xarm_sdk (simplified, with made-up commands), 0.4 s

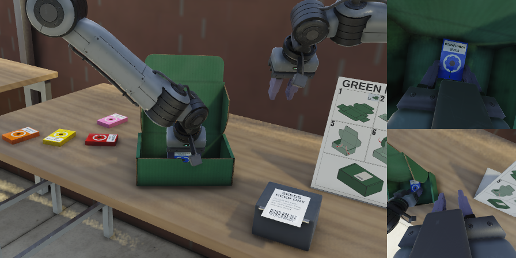R 274 22 246, 45 24 -86, 47 -88 0, 32. L 225 247 30, 42 22 -88, 45 -89 0, 57. Base. Camera -655 -110 525, 86 33 -39, 37 -93 5
right.set_servo_cartesian([273.8, 21.8, 246.0, 179.9, -30.5, 28.2])
right.set_gripper_position(286)
left.set_servo_cartesian([224.7, 247.0, 29.5, -179.8, -28.2, 26.9])
left.set_gripper_position(514)
base.move(0.0, 0.0, 0.0)

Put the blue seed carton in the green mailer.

right.set_servo_cartesian([273.9, 21.7, 246.0, 179.9, -30.5, 28.2])
left.set_servo_cartesian([225.4, 247.1, 23.0, -179.9, -27.8, 26.9])
left.set_gripper_position(649)
